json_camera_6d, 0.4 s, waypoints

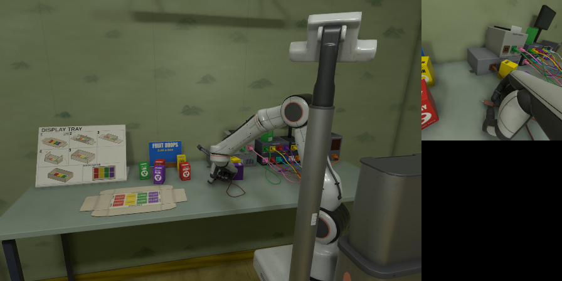R 22 210 1351, -32 79 53, 58 -27 76, 10, tips 25 45 154, 25 89 156, 9 62 105, -14 57 94, -30 55 85. Base. Camera 1391, 1 -96 -27
{"arm": {"position": [0.022, 0.210, 1.351], "rotation": [-0.745, -0.552, 0.373, 0.585, -0.273, 0.764], "gripper": 0.010, "thumb": [0.025, 0.045, 0.154], "index": [0.025, 0.089, 0.156], "middle": [0.009, 0.062, 0.105], "ring": [-0.014, 0.057, 0.094], "little": [-0.030, 0.055, 0.085]}, "base": [0.000, 0.000, 0.000]}

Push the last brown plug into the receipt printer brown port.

{"arm": {"position": [0.022, 0.212, 1.351], "rotation": [-0.747, -0.553, 0.369, 0.582, -0.276, 0.765], "gripper": 0.003, "thumb": [0.024, 0.049, 0.155], "index": [0.025, 0.083, 0.156], "middle": [0.009, 0.062, 0.105], "ring": [-0.014, 0.057, 0.094], "little": [-0.030, 0.055, 0.084]}, "base": [0.000, 0.000, 0.000]}
